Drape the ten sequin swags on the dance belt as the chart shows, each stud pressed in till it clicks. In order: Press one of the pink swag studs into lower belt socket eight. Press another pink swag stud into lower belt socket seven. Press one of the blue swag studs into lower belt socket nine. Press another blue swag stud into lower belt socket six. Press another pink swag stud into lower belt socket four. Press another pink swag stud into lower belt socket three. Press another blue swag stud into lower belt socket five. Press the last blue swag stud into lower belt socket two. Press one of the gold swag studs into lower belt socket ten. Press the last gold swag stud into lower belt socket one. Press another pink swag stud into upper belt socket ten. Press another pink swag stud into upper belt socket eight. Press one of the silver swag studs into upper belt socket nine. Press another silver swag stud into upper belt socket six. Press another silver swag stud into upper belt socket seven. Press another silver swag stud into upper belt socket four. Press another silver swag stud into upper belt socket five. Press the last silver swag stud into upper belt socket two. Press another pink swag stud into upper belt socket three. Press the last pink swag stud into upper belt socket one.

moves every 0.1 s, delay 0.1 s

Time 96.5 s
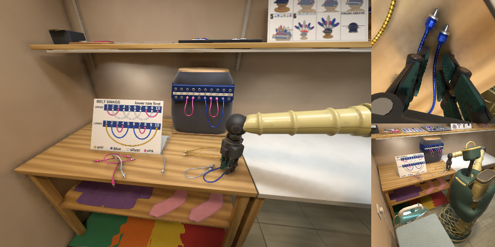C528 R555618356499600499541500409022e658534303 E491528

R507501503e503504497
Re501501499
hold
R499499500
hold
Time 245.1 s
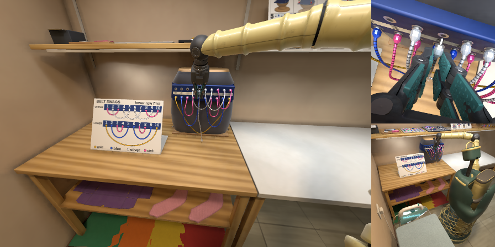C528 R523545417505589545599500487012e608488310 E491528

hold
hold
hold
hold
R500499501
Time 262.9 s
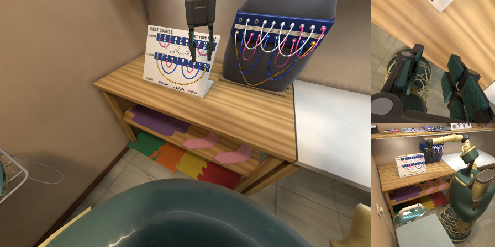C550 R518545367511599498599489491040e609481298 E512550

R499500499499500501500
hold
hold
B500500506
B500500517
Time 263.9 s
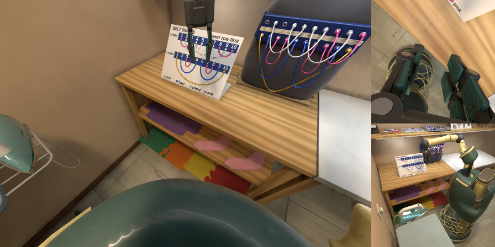C550 R517545367510599497599490491040e610482296 E512550

B500500572
B500500575
B500500575
B500500575
B499500571
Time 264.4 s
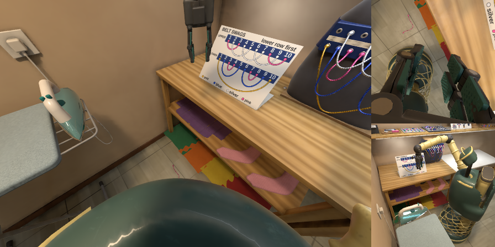C550 R517545366510599497599489491040e611482296 E512550

B499500565
B500500557
B500500548
B500500538
R501499499 B500500527
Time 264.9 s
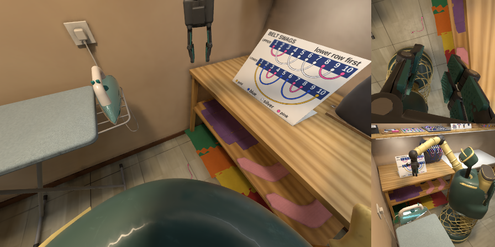C550 R517546366511599497599489491040e610482297 E512550

B500500514
R502500500
hold
hold
hold
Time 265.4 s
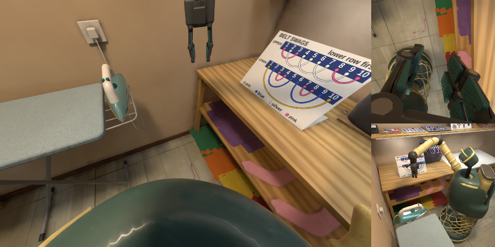C550 R517545367510599497599489491040e609482299 E512550

hold
Re493490492
Re486480484
Re482476481
Re481477481
Re480478481
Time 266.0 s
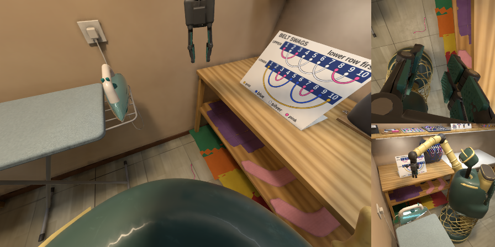C550 R517545367510599497599489492040e604475293 E512550

Re479479481
R499499500e477480481
Re477482482
hold
hold
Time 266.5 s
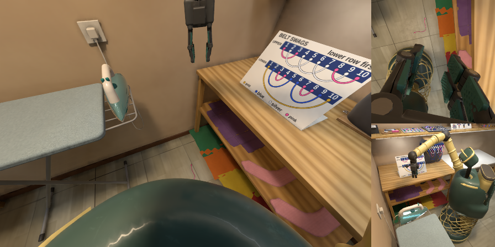C550 R517545367510599497599489492040e592464283 E512550

hold
R500509500
R500519499
R500534500
R500546501
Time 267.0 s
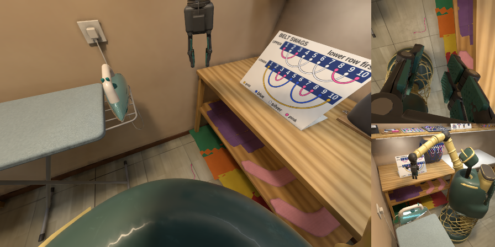C550 R517551366510599497599489492040e591464283 E512550

R500554500e498511518
R500558500e498513521
R501559501e495513522
R500560500e493514524
R500560500e491516524
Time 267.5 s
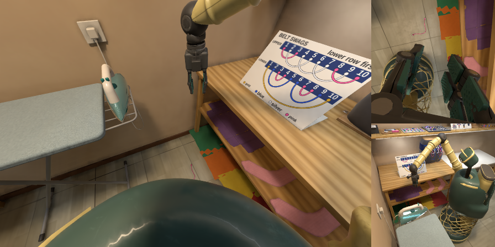C550 R517583367511599497599489492040e589470294 E512550

R500560500e489517525
R500559500e488518526
R501559499501501500500e486520527
R500560500e485522527
R500559500e482524527
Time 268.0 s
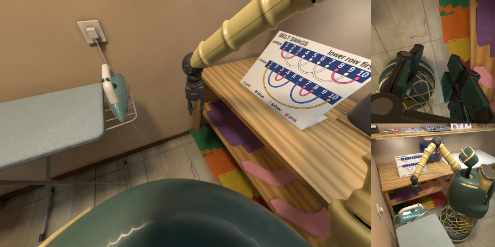C550 R518616367511599497599489491040e582480308 E512550

R500560500e481525527
R500559500e479527528
R500559500e478529527
R501559500e477532526
R501560500e476534525
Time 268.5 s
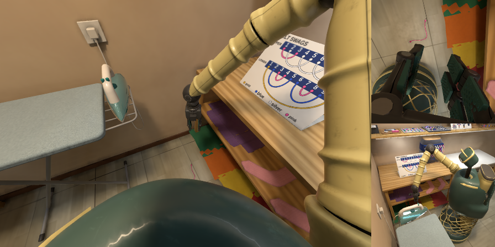C550 R518650367511599497599489491040e572495324 E512550

R500560501e475536525
R499559501e475538524
R500559501e475540522
R500559501e475542520
R500560500e475544518
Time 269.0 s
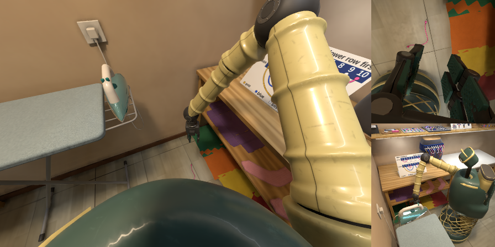C550 R518683367510599497599489491040e559516338 E512550

R500560500e475546516
R500559501e487551516
R500559502e497555515
R500559501e506559513
R500556501501501500500e503557510
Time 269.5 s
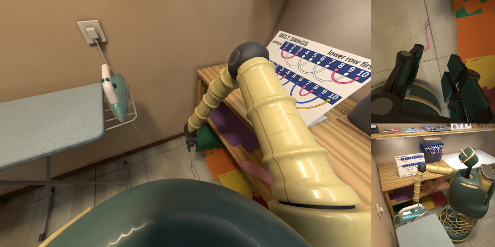C550 R518716367510599496599489491040e552544348 E512550

R500550501e496548506
R500537501
R500524501e499523501
R500511502e504511500
hold
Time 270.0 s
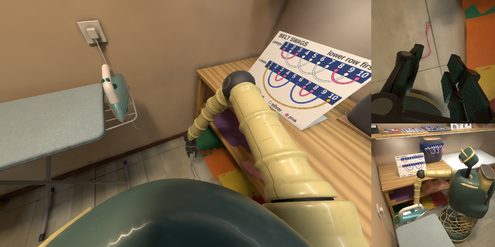C550 R518737367511599497599489490040e553568351 E512550

hold
hold
hold
Re488495499
Re478491498
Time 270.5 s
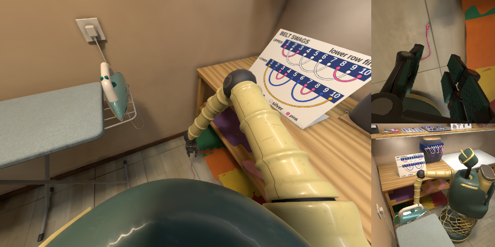C550 R518736367510599497599489490040e554567351 E512550

Re476493498
Re477492497
hold
hold
hold
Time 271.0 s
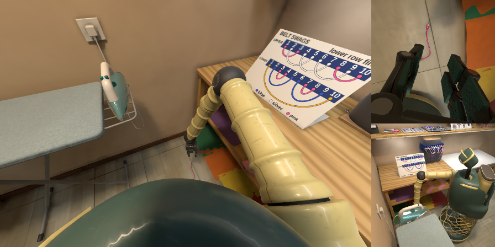C550 R518736367510599497599489490040e543564350 E512550

hold
R499508500500500500488e506509502
R499517500
R499529500
R498539499e536550501
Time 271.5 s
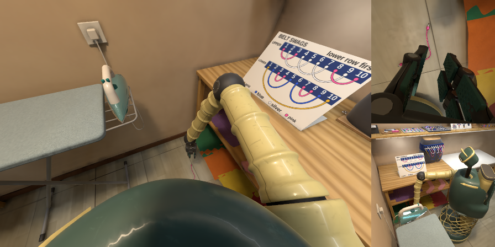C550 R518744367510599497599489490028e544570350 E512550

R499543500e539557500
R502545502501500501500e513550496
R496544500e498544493
R498543501e496544491
R499546500e496546489
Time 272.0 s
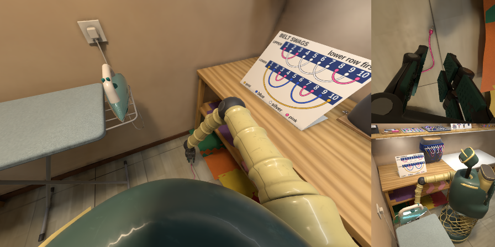C550 R517767367510599496599489490028e555597349 E512550

R499546501e496547487
R497543501e496546485
R497540501
R498532500
R499520500
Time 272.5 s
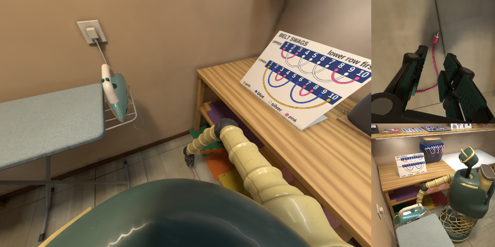C550 R516791367510599496599489490028e553623341 E512550

R499509501
R500503500
hold
hold
hold
hold
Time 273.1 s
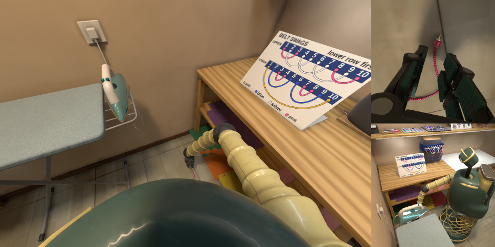C550 R516795367510599497599490490028e552629338 E512550

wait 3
R501506500500499500492
R502512500
R503518498
R503520498
R502519499
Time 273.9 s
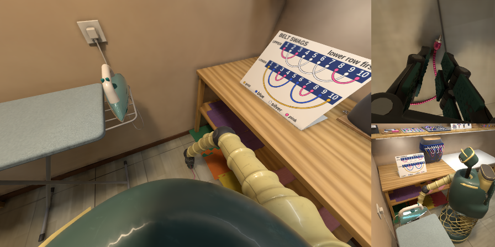C550 R517800367510599497599490491020e552634336 E512550

R502515500
R501512499
R501509500
hold
R501501500
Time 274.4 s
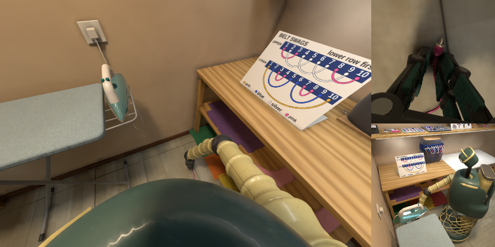C550 R518808367510599497599490491020e551643330 E512550

R500500500500500500480
hold
hold
hold
hold
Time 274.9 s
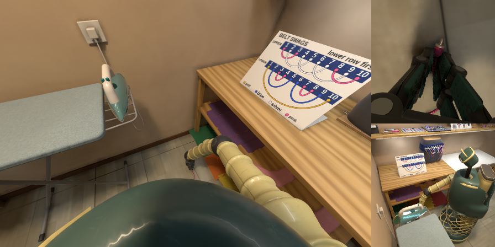C550 R518808367510599497599490491012e551644330 E512550

hold
R497492498e503492506
R493482497
R488470496
R484460493
R483455492e490451522
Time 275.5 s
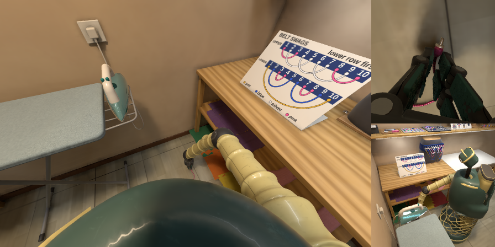C550 R514798365510599498599490491012e550634335 E512550

R485453492e500455519
R487449494e509455517
R490446496e518455515
R494442497e522453514
R497438499e518447513
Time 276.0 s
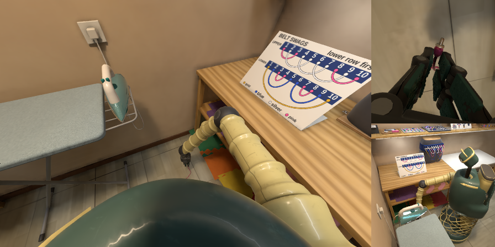C550 R507771362510599498599490491012e551608346 E512550

R498436500e514442510
R500436500e512441507
R501437500
R500437500
R500437500e514448499
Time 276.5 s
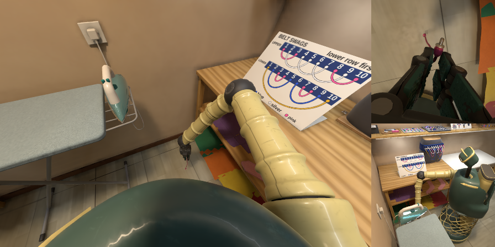C550 R507737362509600498599490491012e557577351 E512550

R500437500e520451496
R501439501500501500500e518450493
R500441501e509449491
R501440501500501499500
R502438501500502499500
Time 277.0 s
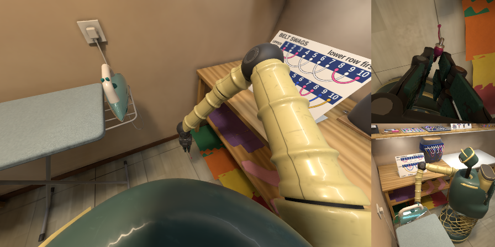C550 R507702362510600499599490490012e564546348 E512550

R502437501501502500500e517451483
R503437502501502500500e521454481
R503436502501503500500e521455479
R502436502501504500500e520456477
R503436502502504499500e520457475
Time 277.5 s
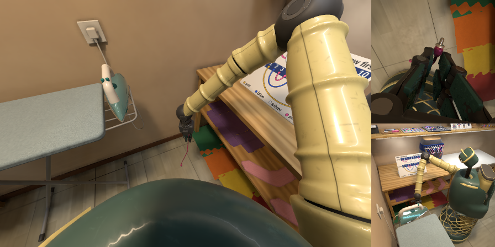C550 R509667362510600501598491485012e572518338 E512550

R504437502502504499500e520459473
R505437503503504500500e520461471
R504437503503504500500e520463469
R504436503503504500500e519466469
R504437503502504500500e519468468
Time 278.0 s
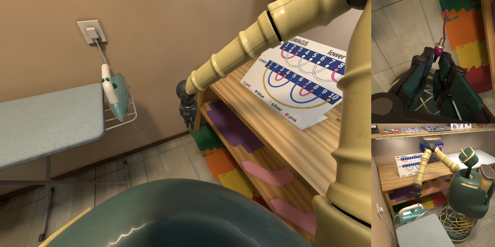C550 R511632364510599507597492477012e582495322 E512550

R505436503502505500500e518470468
R505436502503505500500e518473468
R504436502503504500500e516474467
R504437503503504500500e514477468
R504436503503505500500e513479468
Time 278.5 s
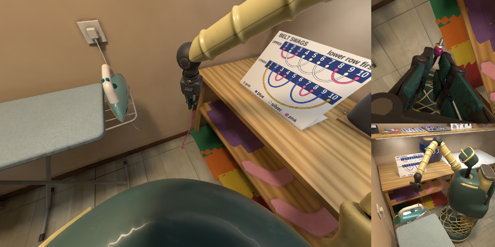C550 R514598365511599512595494469012e592479304 E512550

R504436503503504500500e511481469
R504437503503504500500e515487475
R504437503503504501500e515490478
R505437503503505501500e510488476
R504436502503505500500e504487476
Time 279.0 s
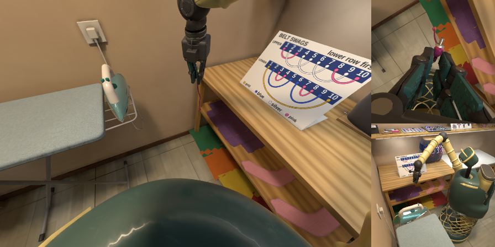C550 R516563366510598517592497461012e600470288 E512550

R503438502503504500500e501488477
R503444503502503500500e499489480
R503456502502503500500e499492485
R502471501502502500500
R501486501501501500500
